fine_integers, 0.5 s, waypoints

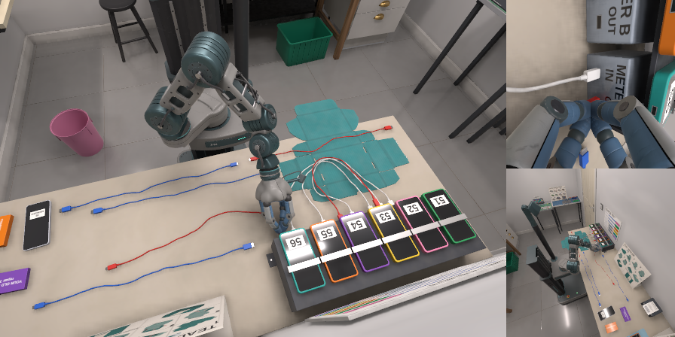R 557 109 861, 75 -1 -66, 45 -72 53, 0, tips 0 -9 158, 9 0 158, 0 9 159, -9 0 159. Base. Camera 779 -64 1668, -47 17 -86, 29 96 2
55728,10924,86061,24114,9731,10861,0,0,-886,15812,890,0,15797,0,902,15870,-889,0,15877,0,0,0

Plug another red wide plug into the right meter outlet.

55329,10928,86501,24056,9723,10942,1977,0,-1877,15723,1946,0,15769,0,1981,15736,-1914,0,15738,-1,1,-2
